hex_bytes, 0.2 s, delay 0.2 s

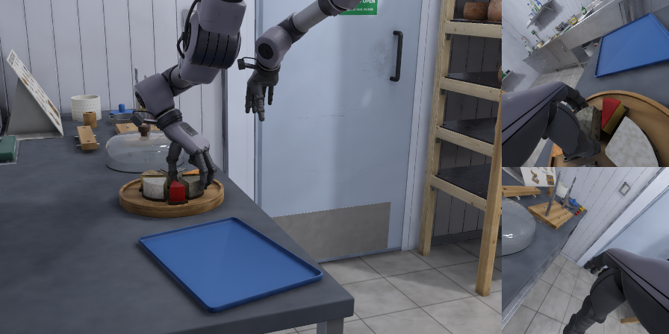R 16 317 1584, 0 100 0, -24 0 97, 96, tips 15 -12 123, 26 105 124, 5 106 125, -16 106 122, -40 102 103. L -142 416 1265, -3 100 -1, -91 -2 41, 58, tips 15 -10 125, 24 -83 126, 5 -82 125, -12 -42 58, -27 -39 53. Base. Camera 466, 0 29 96, 100 0 0

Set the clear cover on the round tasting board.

8008008008008008000008008008008008008008008008008008008008008008007E582A6B08007FF7AB73C7FF7CE80080482080080081580080180381D804802811800800800
